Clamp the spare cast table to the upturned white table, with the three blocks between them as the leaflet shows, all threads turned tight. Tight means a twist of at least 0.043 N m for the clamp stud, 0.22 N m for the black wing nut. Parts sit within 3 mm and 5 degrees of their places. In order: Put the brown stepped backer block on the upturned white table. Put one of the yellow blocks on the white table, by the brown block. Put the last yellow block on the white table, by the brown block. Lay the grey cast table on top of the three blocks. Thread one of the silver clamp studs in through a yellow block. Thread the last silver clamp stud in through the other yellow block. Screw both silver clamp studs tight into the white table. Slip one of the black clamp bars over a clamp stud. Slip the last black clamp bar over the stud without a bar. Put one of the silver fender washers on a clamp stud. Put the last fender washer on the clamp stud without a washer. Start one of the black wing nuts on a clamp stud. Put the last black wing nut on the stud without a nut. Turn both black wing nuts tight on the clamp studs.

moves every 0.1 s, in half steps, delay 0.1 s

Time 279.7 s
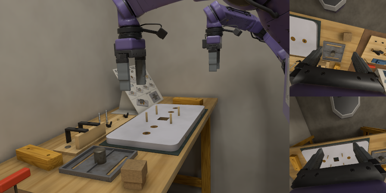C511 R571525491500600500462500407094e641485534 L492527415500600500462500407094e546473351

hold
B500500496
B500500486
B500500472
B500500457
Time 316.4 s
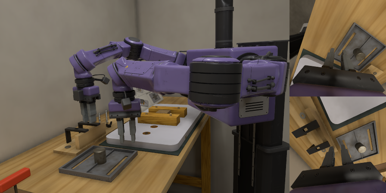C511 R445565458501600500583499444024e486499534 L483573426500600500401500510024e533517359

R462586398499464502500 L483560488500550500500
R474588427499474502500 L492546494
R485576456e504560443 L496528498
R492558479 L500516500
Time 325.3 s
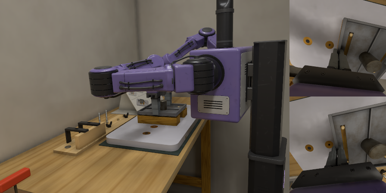C511 R527574550500600499461499408008e590488598 L510573508500600499539501592008e468524435

R501504498
hold
hold
hold
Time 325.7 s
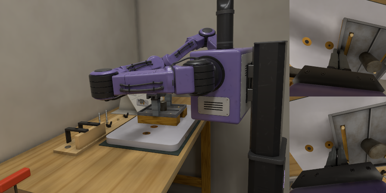C511 R527574550500600500461500408008e589489598 L510575508500600500539500592008e468526435

hold
R501508498499500502510 L501506498500500500510
R501508498499500502509 L501506498500500500509
hold
hold
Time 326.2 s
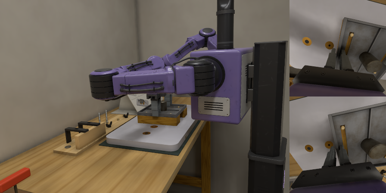C511 R527574550499600500461499408016e590489598 L510575508500600500539500592017e468526435

R501504498 L501500498
R501496498 L501492498
R502482501 L493478501
R503462508 L481460509
R507442529 L453448521
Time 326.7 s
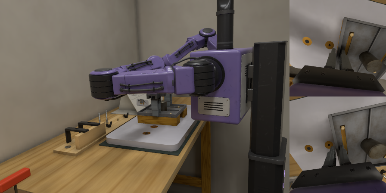C511 R527574550499600499461499408017e590489598 L510574508500600500539500592017e468525435

R512430560e569500513 L421448535e501480503
R520432592e587518521 L391456548e501490507
R524444618e595536527 L370466556e501502513
R526460632 L362478559e501508522
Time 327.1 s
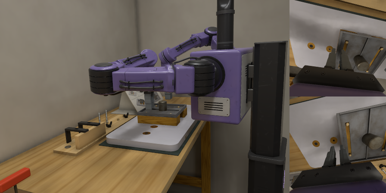C511 R529565556499600499461499408017e599488599 L501566512500600500539500592017e468521435

R529474640 L357484559e502510534
R530486643 L357490559499500502509e504512541
R530492643 L357492559e507510549
R531494645 L357496559e509510559
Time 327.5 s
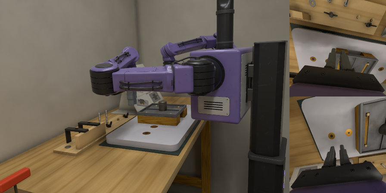C511 R533559576498600499461498408017e613496603 L480563521501600499539500592018e469522439

R531496645 L357498561501500503500e513510569
R530496643 L367504557e516512573
R529496640 L384514549
R528496624 L414522536
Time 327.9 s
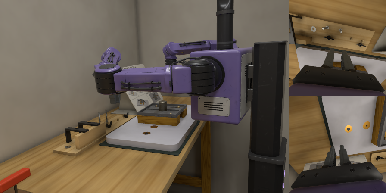C511 R537559598498600498461498408017e622504604 L459563530501600499539500592026e470524449

R522498598 L447528520
R516498566 L474526510
R508500536503500499500 L490518502
L497510501
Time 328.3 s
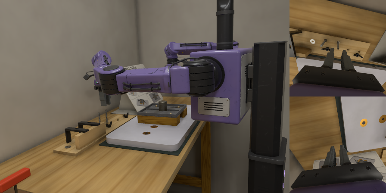C511 R541558613499600498461498408017e625507604 L449566534501600499539500592026e472526456

hold
R501500503
hold
hold
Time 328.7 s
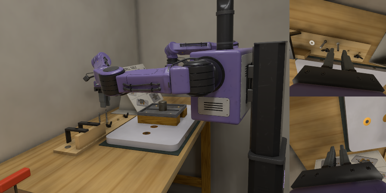C511 R541558616499600499461499408017e625507604 L448567535500600500539500592026e472526456

hold
L500518500
L501538503
L501552503
L500554500e502534496
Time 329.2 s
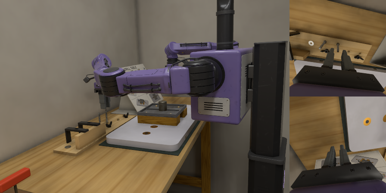C511 R542558616499600500461499408017e625507604 L448570535500600500539500592026e472527456

L500540500
hold
L500510500
hold
